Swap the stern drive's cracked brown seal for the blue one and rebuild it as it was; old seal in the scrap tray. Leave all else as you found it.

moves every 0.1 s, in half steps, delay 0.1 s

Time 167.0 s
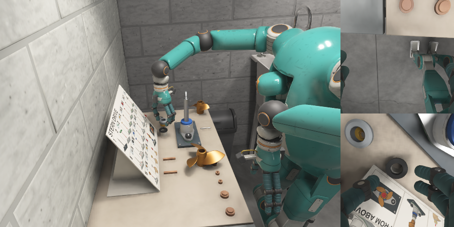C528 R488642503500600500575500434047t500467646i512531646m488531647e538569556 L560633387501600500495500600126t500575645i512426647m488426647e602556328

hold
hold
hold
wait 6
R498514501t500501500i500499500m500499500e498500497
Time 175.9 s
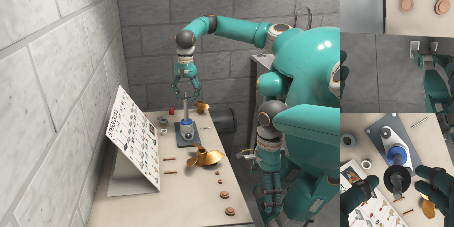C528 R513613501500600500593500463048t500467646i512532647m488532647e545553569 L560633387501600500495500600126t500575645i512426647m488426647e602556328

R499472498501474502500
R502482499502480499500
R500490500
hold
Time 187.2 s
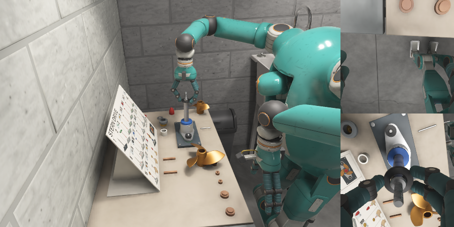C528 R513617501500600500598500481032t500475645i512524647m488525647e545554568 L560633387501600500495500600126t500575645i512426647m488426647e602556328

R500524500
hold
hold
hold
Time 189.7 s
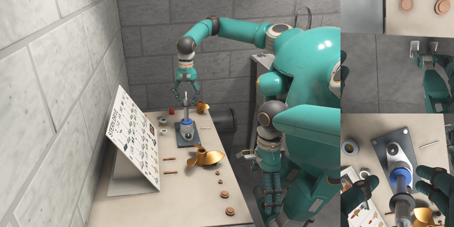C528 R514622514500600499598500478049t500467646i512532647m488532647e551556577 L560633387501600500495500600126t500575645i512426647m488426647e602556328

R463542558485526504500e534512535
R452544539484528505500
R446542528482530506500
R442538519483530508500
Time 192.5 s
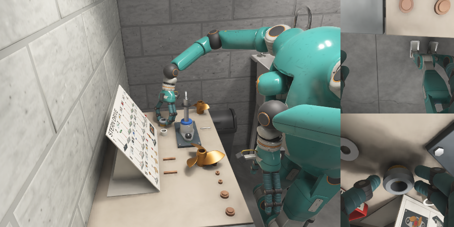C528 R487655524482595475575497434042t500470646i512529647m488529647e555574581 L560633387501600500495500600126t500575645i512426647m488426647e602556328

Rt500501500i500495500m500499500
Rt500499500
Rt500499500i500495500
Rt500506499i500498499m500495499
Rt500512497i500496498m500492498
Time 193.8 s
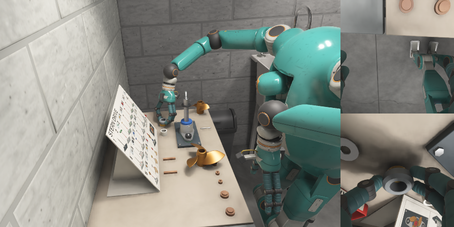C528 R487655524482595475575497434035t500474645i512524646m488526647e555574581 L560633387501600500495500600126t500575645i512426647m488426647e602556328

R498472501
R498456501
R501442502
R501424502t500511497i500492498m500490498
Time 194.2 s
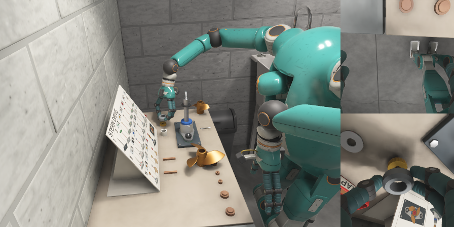C528 R487648525482595475575497434035t500474645i512524646m488526647e555572582 L560633387501600500495500600126t500575645i512426647m488426647e602556328

R502408499t500513496m500489497
R503402498t500514496i500490498m500488497
R506400495e506450505
R510400490i500490497
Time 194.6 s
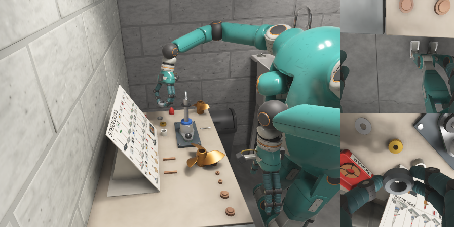C528 R488629524481595475575497434034t500474645i512524646m488526647e557564584 L560633387501600500495500600126t500575645i512426647m488426647e602556328

R518402484
R531410472
R544422462
R556440448
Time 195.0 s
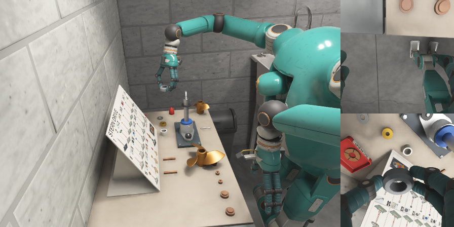C528 R493609520481595475575498434034t500474645i512524646m488526647e558555585 L560633387501600500495500600126t500575645i512426647m488426647e602556328

R566458441
R569480438e499480496
R567494440e497482492
R554504452
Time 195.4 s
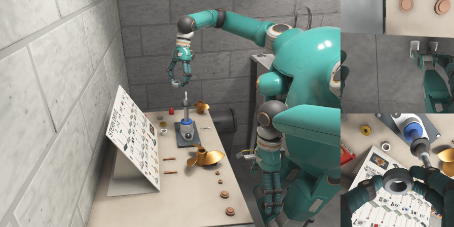C528 R507601508481595476575498434034t500474645i512524646m488526647e559549584 L560633387501600500495500600126t500575645i512426647m488426647e602556328

R536504465
R520506483
hold
R500498500
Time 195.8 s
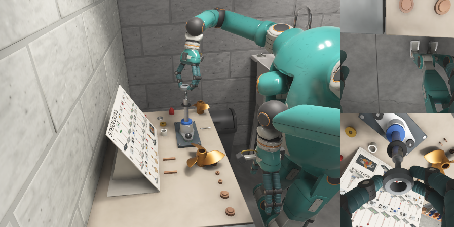C528 R514602501481595476575498434034t500474645i512524646m488526647e558548583 L560633387501600500495500600126t500575645i512426647m488426647e602556328

hold
R500502500
R502510499
R502520499
R502528499
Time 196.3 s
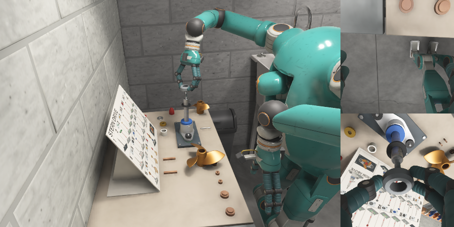C528 R514603501482595476575498434034t500474645i512524646m488526647e558549583 L560633387501600500495500600126t500575645i512426647m488426647e602556328

R502530499
R502530499
R501528502
R501518502
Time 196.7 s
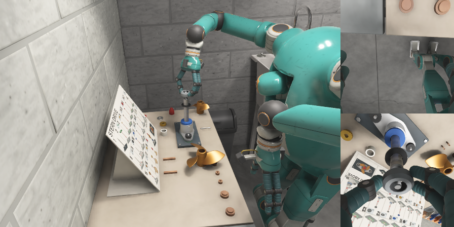C528 R514610501482595476575498434034t500474645i512524646m488526647e557552583 L560633387501600500495500600126t500575645i512426647m488426647e602556328

hold
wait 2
R500502500
R498504501
R500508500
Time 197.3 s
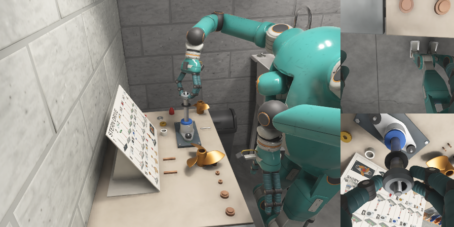C528 R514612501482595476575498434034t500474645i512524646m488526647e557553583 L560633387501600500495500600126t500575645i512426647m488426647e602556328

R500508500
R500510500
R499510498
R500510500
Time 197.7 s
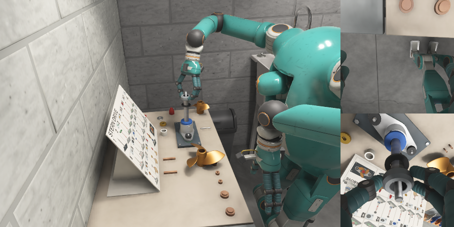C528 R514613501482595475575497434034t500474645i512524646m488526647e557554583 L560633387501600500495500600126t500575645i512426647m488426647e602556328

R500508500
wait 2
R500500500
hold
R500502500
R500512500
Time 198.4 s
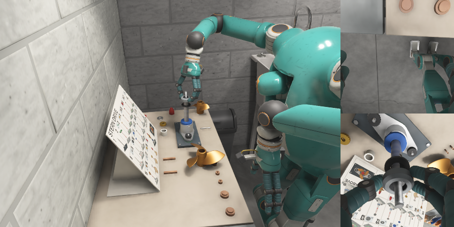C528 R514615501482595476575498434034t500474645i512524646m488526647e557554583 L560633387501600500495500600126t500575645i512426647m488426647e602556328

R500522500
R500530500
R500532500
R500534500
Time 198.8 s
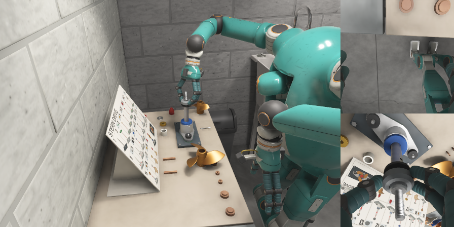C528 R514619501482595475575497434034t500474645i512524646m488526647e556557583 L560633387501600500495500600126t500575645i512426647m488426647e602556328

R500536500
R499536498
R499538498
R500538500498500501500
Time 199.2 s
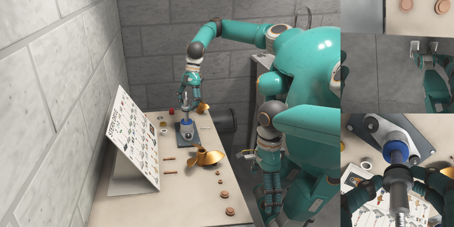C528 R514626501482595475575497434034t500474645i512524646m488526647e556560583 L560633387501600500495500600126t500575645i512426647m488426647e602556328

R500538500e497512500
R497534500
R497530500
R499518498
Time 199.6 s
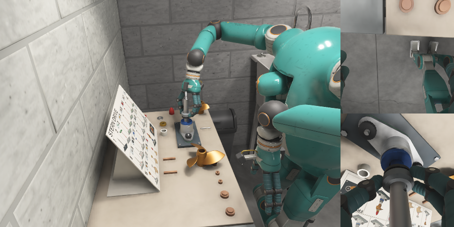C528 R514634501481595475575497434034t500474645i512524646m488526647e555563583 L560633387501600500495500600126t500575645i512426647m488426647e602556328

hold
hold
hold
R497504500
R497510500
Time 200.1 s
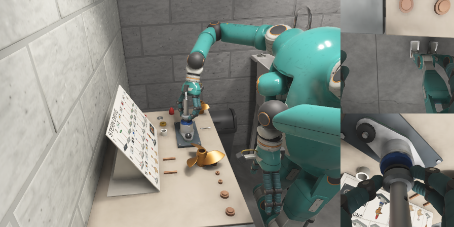C528 R514636501481595475575497434034t500474645i512524646m488526647e555564582 L560633387501600500495500600126t500575645i512426647m488426647e602556328

R499512498
R499512498
R499512498
R497512500
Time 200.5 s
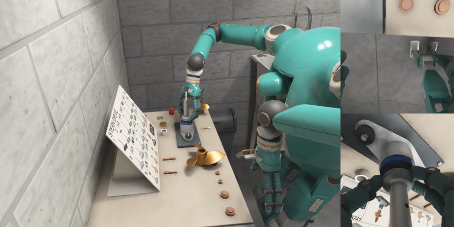C528 R514638501481595475575497434034t500474645i512524646m488526647e555565582 L560633387501600500495500600126t500575645i512426647m488426647e602556328

hold
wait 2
R498500501
hold
hold
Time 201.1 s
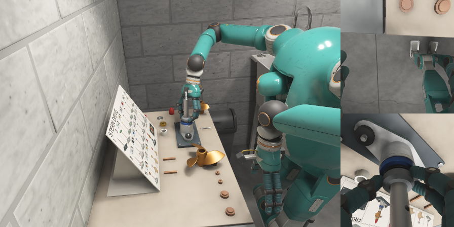C528 R514639501481595475575497434034t500474645i512524646m488526647e555566582 L560633387501600500495500600126t500575645i512426647m488426647e602556328

hold
R500500500
hold
hold
hold
R500500500
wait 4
R500502500t500508498i500495499m500493499
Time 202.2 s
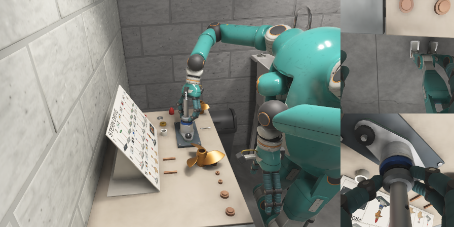C528 R514638501481595475575497434034t500474645i512524646m488526647e555566582 L560633387501600500495500600126t500575645i512426647m488426647e602556328

R497506500t500501500i500499500m500499500
R497508500t500499500i500501500m500501500
Rt500497500i500502500m500502500
Rt500496500i500503500m500503500
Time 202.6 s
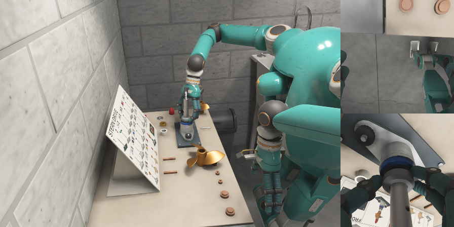C528 R514639501481595475575497434037t500473645i512526646m488528647e555566582 L560633387501600500495500600126t500575645i512426647m488426647e602556328

Rt500495500i500506500m500505500
Rt500496500i500507500
Rt500497500
hold
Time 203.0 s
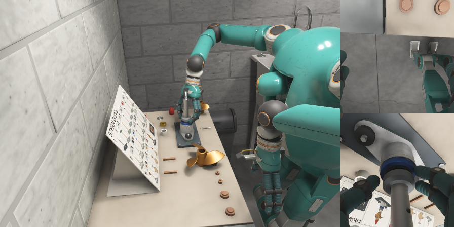C528 R514639501481595475575497434047t500468645i512531646m488532647e555566582 L560633387501600500495500600126t500575645i512426647m488426647e602556328

Ri500501500
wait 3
R500498500
R500492500
R501478502
R512472513
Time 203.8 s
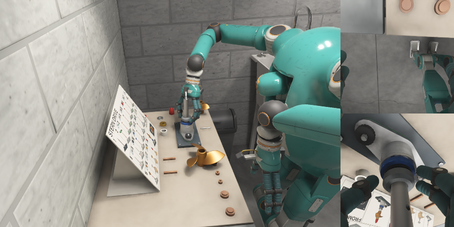C528 R514638501481595475575497434049t500467645i512533646m488533647e555566582 L560633387501600500495500600126t500575645i512426647m488426647e602556328

R535476536
R542486563
R528490584
R495494586
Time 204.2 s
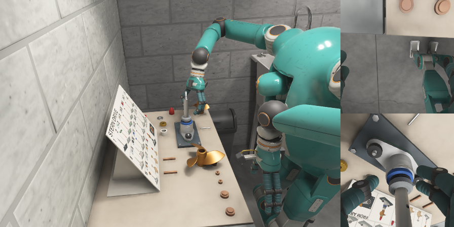C528 R519634509481595475575498434049t500467645i512533646m488533647e562561589 L560633387501600500495500600126t500575645i512426647m488426647e602556328

R454496575502500499500
R423498548
R406500508
R407508472e432522453
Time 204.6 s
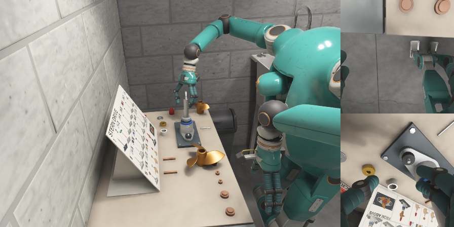C528 R509633524482595475575497434049t500467645i512533646m488533647e569559594 L560633387501600500495500600126t500575645i512426647m488426647e602556328

R419522446
R437534432
R454546432
R468546447
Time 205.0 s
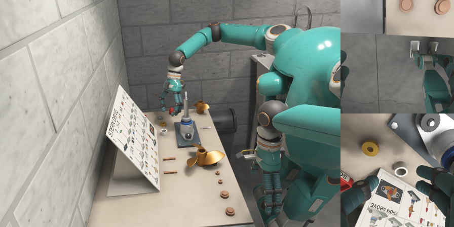C528 R493638512482595475575497434049t500467645i512533646m488533647e555565582 L560633387501600500495500600126t500575645i512426647m488426647e602556328

R484542469
R494530489
R499514498
R500504500500500500500
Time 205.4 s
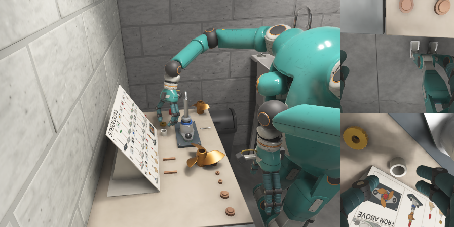C528 R490646507482595475575497434049t500467645i512533646m488533647e549571575 L560633387501600500495500600126t500575645i512426647m488426647e602556328

hold
hold
R496512491t500505500i500496500m500495499
R491524484
R492536486i500496500m500495500
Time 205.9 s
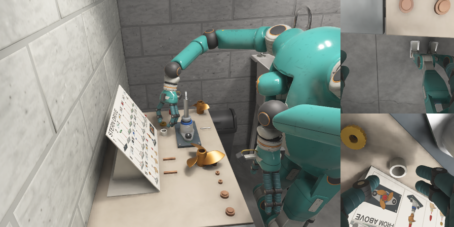C528 R490648505482595475575497434045t500469645i512531646m488531646e548572574 L560633387501600500495500600126t500575645i512426647m488426647e602556328

R494538492t500501500i500500501m500499500
R498534497t500505499i500496500m500496500
R500526500t500502500i500499500m500499500
R500514500t500507499i500495499m500495499
